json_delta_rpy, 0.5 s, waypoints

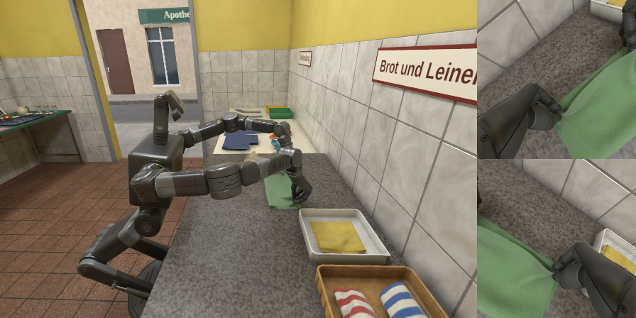R 630 -128 40, -28 18 -94, 96 0 -28, 0, tips 12 45 123, 21 48 125, 6 54 128, -13 47 121, -28 49 109. L 646 103 40, -35 -9 -93, -91 26 31, 0, tips 14 -44 123, 22 -49 125, 8 -51 128, -12 -47 122, -28 -49 109. Base. Camera 381 -968 604, 1 91 -41, 100 -3 -3

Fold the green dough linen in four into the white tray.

{"right": {"position": {"x": 5.6, "y": -1.1, "z": -6.1}, "rotation": {"roll": -0.1, "pitch": 0.6, "yaw": -0.6}, "thumb": {"thumb_x": 8.3, "thumb_y": 32.0, "thumb_z": -17.8}, "index": {"index_x": -3.0, "index_y": -19.1, "index_z": -10.0}, "middle": {"middle_x": -1.3, "middle_y": -15.8, "middle_z": -8.3}, "ring": {"ring_x": 0.1, "ring_y": 0.5, "ring_z": -0.1}, "little": {"little_x": 0.5, "little_y": 0.4, "little_z": 0.0}}, "left": {"position": {"x": 5.2, "y": -0.7, "z": -5.6}, "rotation": {"roll": -0.1, "pitch": 1.4, "yaw": 0.1}, "thumb": {"thumb_x": 6.3, "thumb_y": -31.7, "thumb_z": -17.9}, "index": {"index_x": -3.0, "index_y": 19.1, "index_z": -9.8}, "middle": {"middle_x": -3.2, "middle_y": 13.9, "middle_z": -8.1}, "ring": {"ring_x": 0.0, "ring_y": 0.1, "ring_z": 0.0}, "little": {"little_x": 0.1, "little_y": 0.1, "little_z": -0.1}}, "base": {"forward": 0.0, "left": -0.1, "turn_left": 0.0}}
